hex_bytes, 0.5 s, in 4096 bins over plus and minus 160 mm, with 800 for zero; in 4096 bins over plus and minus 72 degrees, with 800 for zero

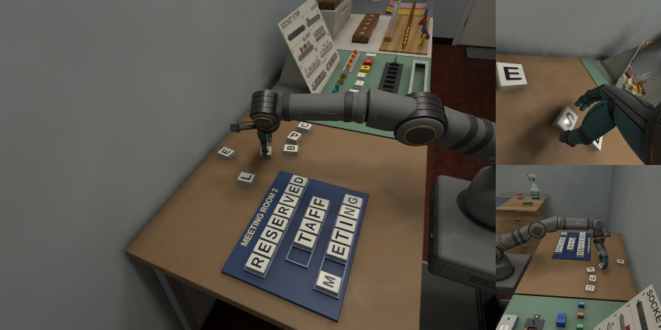R 19 521 690, 0 100 0, 13 0 99, 51, tips 13 7 104, 17 71 105, 3 71 105. Base. Camera 556, -4 65 76, 100 6 0

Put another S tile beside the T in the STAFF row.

8077FC88280080080094C7FF86C8018007B18018007CC801800800800
